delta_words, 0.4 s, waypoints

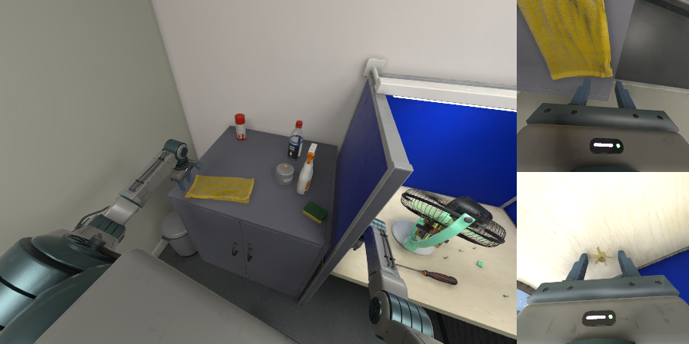R 435 872 396, -9 99 10, -74 0 -67, 56. L -341 647 585, -9 100 2, -27 0 -96, 46. Camera 1635, 0 70 72, 100 0 0

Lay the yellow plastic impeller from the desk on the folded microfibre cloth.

R down 1 cw 1 close 6 L right 0
